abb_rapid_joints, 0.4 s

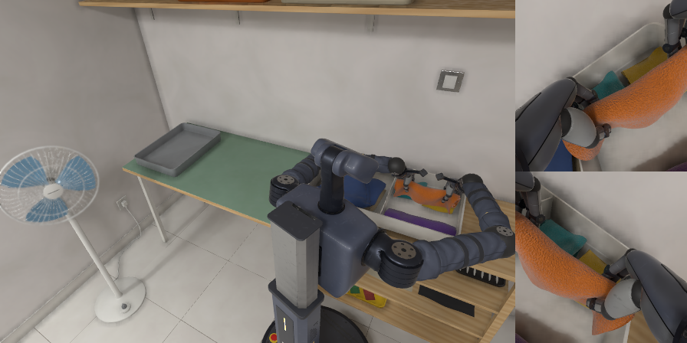R joints 84 31 -90 68 85 -44 16, 707 -118 860, 0 17 -98, 91 41 7, 12, tips 19 27 126, 21 55 127, 4 53 126, -13 48 122, -27 49 109. L joints 78 19 -83 84 40 -74 82, 662 26 859, 10 -14 -98, -98 -20 -7, 11, tips 13 -33 124, 22 -58 125, 4 -59 125, -12 -54 122, -27 -55 109. Torso joints 597. Base. Camera -549 -437 1880, 49 63 -60, 75 -66 -9
T_ROB_R: MoveAbsJ [84.3,31.3,-89.9,68.5,84.7,-43.7,16.5], vmax, fine, tool0;
T_ROB_R: g_MoveTo 12.5;
T_ROB_R: Set_thumb [18.7,26.8,125.6];
T_ROB_R: Set_index [21.5,55.4,126.7];
T_ROB_R: Set_middle [4.1,53.2,126.4];
T_ROB_R: Set_ring [-12.9,48.0,122.0];
T_ROB_R: Set_little [-27.3,49.2,109.2];
T_ROB_L: MoveAbsJ [78.3,19.5,-82.8,83.9,40.3,-74.4,82.5], vmax, fine, tool0;
T_ROB_L: g_MoveTo 10.8;
T_ROB_L: Set_thumb [13.2,-32.6,123.7];
T_ROB_L: Set_index [21.6,-58.3,125.3];
T_ROB_L: Set_middle [3.8,-58.5,125.1];
T_ROB_L: Set_ring [-12.5,-54.1,122.1];
T_ROB_L: Set_little [-27.2,-54.5,109.3];
Set_torso [596.5];
Set_base [0.0,0.0,0.0];

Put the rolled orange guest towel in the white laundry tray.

T_ROB_R: MoveAbsJ [84.2,31.1,-91.9,68.0,85.7,-41.7,16.2], vmax, fine, tool0;
T_ROB_R: g_MoveTo 0.4;
T_ROB_R: Set_thumb [14.9,35.3,124.4];
T_ROB_R: Set_index [21.1,51.0,125.4];
T_ROB_R: Set_middle [3.9,50.9,124.8];
T_ROB_R: Set_ring [-12.7,47.6,121.2];
T_ROB_R: Set_little [-27.1,49.1,109.1];
T_ROB_L: MoveAbsJ [77.2,19.3,-83.3,83.3,39.2,-73.5,82.9], vmax, fine, tool0;
T_ROB_L: g_MoveTo 0.3;
T_ROB_L: Set_thumb [15.6,-38.9,122.0];
T_ROB_L: Set_index [21.1,-54.0,124.0];
T_ROB_L: Set_middle [4.0,-57.0,124.6];
T_ROB_L: Set_ring [-12.4,-53.1,121.8];
T_ROB_L: Set_little [-27.2,-54.3,109.3];
Set_base [0.2,0.0,0.0];
